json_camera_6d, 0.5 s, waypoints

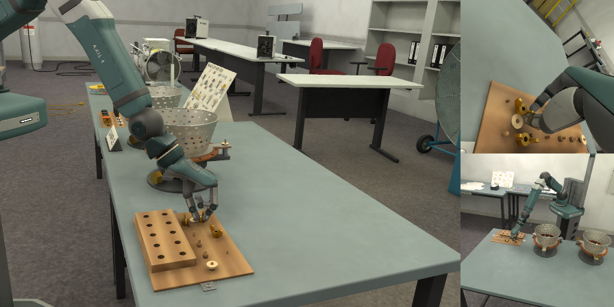R -66 140 932, 0 98 22, 99 3 -13, 0, tips 15 37 124, 16 57 125, 6 44 74. Base. Camera 459, 5 -94 -32
{"arm": {"position": [-0.066, 0.140, 0.932], "rotation": [0.132, -0.219, 0.967, 0.991, 0.027, -0.130], "gripper": 0.000, "thumb": [0.015, 0.037, 0.124], "index": [0.016, 0.057, 0.125], "middle": [0.006, 0.044, 0.074]}, "base": [0.000, 0.000, 0.000]}

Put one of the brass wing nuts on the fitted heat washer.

{"arm": {"position": [-0.064, 0.138, 0.931], "rotation": [0.132, -0.219, 0.967, 0.991, 0.026, -0.129], "gripper": 0.000, "thumb": [0.016, 0.044, 0.123], "index": [0.017, 0.050, 0.124], "middle": [0.006, 0.044, 0.072]}, "base": [0.000, 0.000, 0.000]}
